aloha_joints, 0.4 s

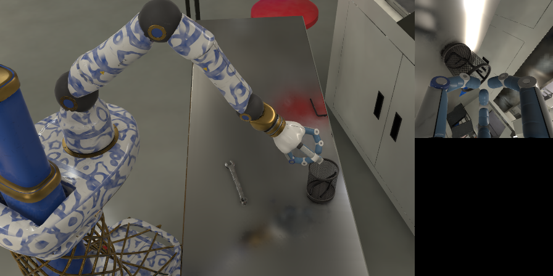R joints 71 43 8 107 15 -19 -17, 325 -580 872, 29 -69 -66, 26 -61 75, 16, tips 0 -15 132, 14 8 132, -14 8 132. Torso joints 515. Camera -619 -870 1855, 60 42 -68, 52 -85 -5
[1.236, 0.745, 0.132, 1.869, 0.260, -0.329, -0.297, 0.11, 0.000, -0.015, 0.132, 0.014, 0.008, 0.132, -0.014, 0.008, 0.132, 0.515]

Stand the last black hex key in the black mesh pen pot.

[1.220, 0.720, 0.161, 1.813, 0.342, -0.301, -0.220, 0.14, 0.000, -0.018, 0.132, 0.017, 0.009, 0.132, -0.017, 0.010, 0.132, 0.515]
